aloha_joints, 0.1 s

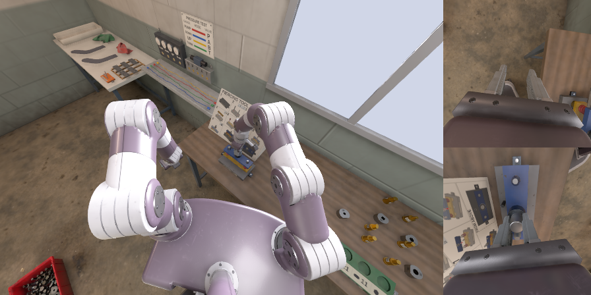R joints -27 59 2 86 -1 32 -42, 482 24 156, 1 0 -100, -93 36 -1, 24. L joints 20 -8 73 104 -123 17 -22, 321 344 193, 23 35 -91, 83 -55 0, 44. Torso joints 891. Base. Camera 13 17 904, 53 11 -84, 21 -98 0
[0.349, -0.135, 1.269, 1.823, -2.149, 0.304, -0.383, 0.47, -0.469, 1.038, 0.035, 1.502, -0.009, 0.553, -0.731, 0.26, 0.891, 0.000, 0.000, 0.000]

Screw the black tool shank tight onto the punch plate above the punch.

[0.350, -0.140, 1.272, 1.826, -2.152, 0.305, -0.381, 0.47, -0.469, 1.024, 0.050, 1.510, -0.004, 0.545, -0.282, 0.00, 0.891, 0.000, 0.000, 0.000]
